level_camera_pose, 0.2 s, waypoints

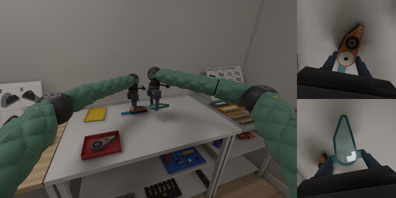R 37 393 762, 0 100 0, 32 0 -95, 85. L -106 455 856, 0 100 0, 33 0 -94, 56. Camera 500, 0 41 91, 100 0 0
R509598440500600500532500405085 L473614464500600500533500406056

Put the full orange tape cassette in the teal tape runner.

R509598440500600500532500405072 L473615464500600500533500406042
